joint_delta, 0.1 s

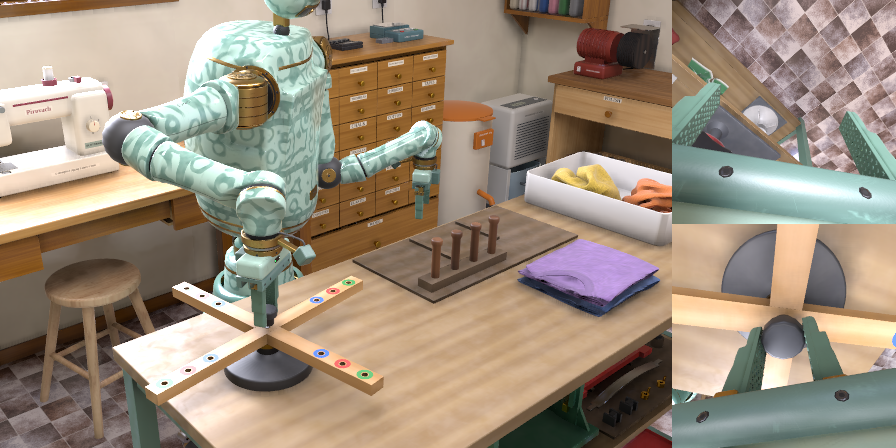R joints 96 112 -98 101 118 -95 -157, 257 -625 906, -1 0 -100, -9 -100 0, 34. L joints 13 -6 23 111 53 -148 34, 377 339 735, 0 0 -100, 0 100 0, 110. Torso joints 289. Base. Camera 665 -1674 1552, -24 89 -40, 97 26 0

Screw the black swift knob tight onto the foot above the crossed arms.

R500499494499495508497490 L500500500500500500500500 B500500500
